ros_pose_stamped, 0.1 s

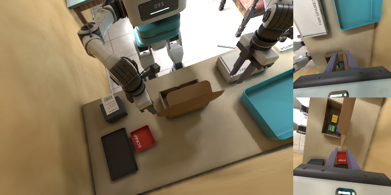R 624 -180 250, 13 15 -98, 98 12 15, 36. L 602 196 233, 14 -15 -98, 99 4 13, 36. Base. Camera 827 -153 846, -39 -6 -92, 26 95 -17
right_pose: {position: {x: 0.6241, y: -0.1796, z: 0.2504}, orientation: {x: 0.657, y: 0.747, z: 0.098, w: 0.001}}
right_gripper: {position: 0.0360}
left_pose: {position: {x: 0.6021, y: 0.1955, z: 0.2330}, orientation: {x: 0.692, y: 0.715, z: -0.007, w: 0.102}}
left_gripper: {position: 0.0356}
base: {forward: 0.0000, left: 0.0000, turn_left: 0.000}

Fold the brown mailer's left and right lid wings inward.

right_pose: {position: {x: 0.6318, y: -0.1833, z: 0.2256}, orientation: {x: 0.690, y: 0.716, z: 0.105, w: -0.009}}
left_pose: {position: {x: 0.6182, y: 0.1669, z: 0.2191}, orientation: {x: 0.698, y: 0.709, z: -0.006, w: 0.104}}
